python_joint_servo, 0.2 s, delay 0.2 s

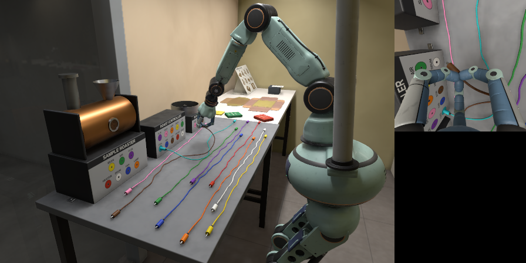R joints 13 32 112 146 -5 55, 536 -147 96, 41 -17 -90, -74 52 -43, 1, tips 0 -9 130, 8 2 133, -8 2 133. Torso joints 287. Base. Camera 4 1033 534, 40 -85 -34, -91 -42 -1
arm.servo_j([0.228, 0.552, 1.949, 2.549, -0.084, 0.955])
arm.gripper.move(0.001)
arm.move_thumb(0.000, -0.009, 0.130)
arm.move_index(0.008, 0.002, 0.133)
arm.move_middle(-0.008, 0.002, 0.133)
torso.move(0.287)
base.move(0.000, 0.000, 0.000)

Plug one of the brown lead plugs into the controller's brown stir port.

arm.servo_j([0.160, 0.567, 2.018, 2.670, 0.094, 0.625])
arm.gripper.move(0.000)
arm.move_thumb(0.000, -0.007, 0.129)
arm.move_index(-0.001, -0.001, 0.127)
arm.move_middle(0.001, -0.001, 0.127)
